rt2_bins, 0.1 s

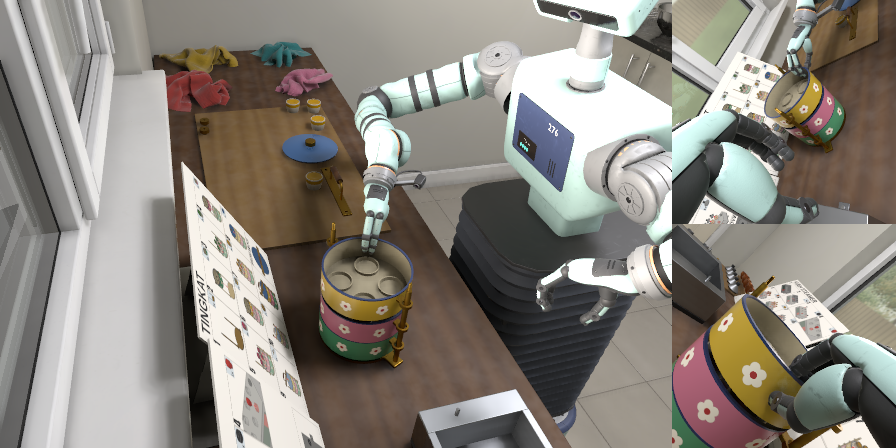R 482 80 147, 22 35 -91, 46 78 42, 0, tips 14 42 100, 18 52 107, 5 53 105. L 316 399 274, 6 -6 -100, -70 71 -9, 38, tips 13 -14 104, 18 -65 105, 4 -65 105. Base. Camera 781 778 796, -24 -74 -62, -96 27 5

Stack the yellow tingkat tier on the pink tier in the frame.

0 128 128 126 129 128 128 255 128 128 128 128 128 128 128 128 128 128 128 128 128 128 128 136 128 128 128 128 128 128 128 128 128 128 128 128
